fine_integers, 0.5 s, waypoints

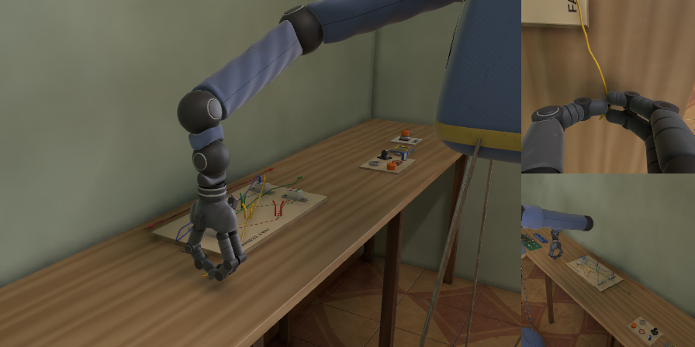R 595 197 33, 0 1 -100, -100 4 0, 0, tips 0 -12 158, 15 6 159, -15 7 160. Base. Camera -66 1033 604, 52 -80 -31, -84 -54 0
59451,19685,3277,-21784,22584,113,0,0,-1180,15822,1517,573,15944,-1517,714,15995,0,0,0

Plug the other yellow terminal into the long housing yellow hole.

61077,15749,7068,-13788,26194,1239,0,0,-934,15714,1517,467,15846,-1517,464,15873,-1,0,0
